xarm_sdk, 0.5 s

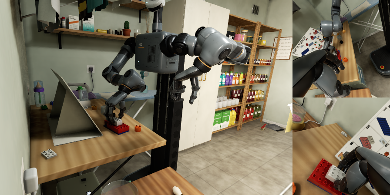R 457 177 52, 1 0 -100, 100 4 1, 25, tips 16 23 123, 25 65 125, 6 66 124, -14 42 56. L 314 457 196, 1 0 -100, -24 97 0, 43, tips 17 -17 124, 26 -76 125, 6 -76 125, -13 -41 67. Base. Camera 854 854 347, -64 -74 -23, -76 65 5
right.set_servo_cartesian([457.2, 177.0, 51.8, 179.6, 0.2, 92.2])
right.set_gripper_position(223)
right.move_thumb(16.4, 23.5, 123.1)
right.move_index(25.1, 64.7, 124.9)
right.move_middle(5.6, 65.6, 124.3)
right.move_ring(-13.5, 42.4, 56.5)
left.set_servo_cartesian([313.8, 457.4, 196.0, -179.9, 0.4, -166.1])
left.set_gripper_position(382)
left.move_thumb(16.5, -16.6, 123.6)
left.move_index(26.2, -76.1, 124.6)
left.move_middle(5.6, -76.2, 124.7)
left.move_ring(-13.1, -40.5, 66.5)
base.move(0.0, 0.0, 0.0)

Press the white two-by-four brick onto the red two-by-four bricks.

right.set_servo_cartesian([456.6, 176.7, 34.3, 180.0, 0.5, 92.2])
right.set_gripper_position(90)
right.move_thumb(20.3, 55.9, 111.4)
right.move_index(24.1, 47.1, 119.3)
right.move_middle(5.6, 51.0, 118.2)
right.move_ring(-13.3, 41.7, 56.9)
left.set_servo_cartesian([314.7, 458.3, 195.3, -179.9, 0.4, -166.1])
left.move_thumb(16.5, -16.0, 123.6)
left.move_index(26.4, -75.6, 124.5)
left.move_middle(5.6, -76.0, 124.7)
left.move_ring(-13.3, -40.5, 66.6)
